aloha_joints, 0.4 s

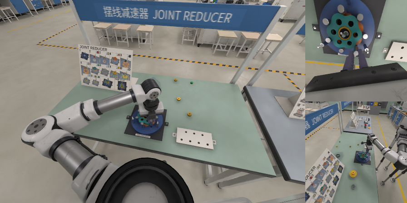R joints -58 85 88 134 92 95 104, 580 -54 892, 0 0 -100, 0 -100 0, 15. Torso joints 636. Base. Head -9 49. Camera 247 -12 1424, 65 -10 -75, -15 -99 0
[-1.014, 1.482, 1.536, 2.346, 1.614, 1.658, 1.813, 0.13, 0.636, 0.000, 0.000, 0.000, -0.149, 0.849]

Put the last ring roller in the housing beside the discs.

[-1.017, 1.471, 1.564, 2.346, 1.641, 1.645, 1.816, 0.00, 0.636, 0.000, 0.000, 0.000, -0.149, 0.849]
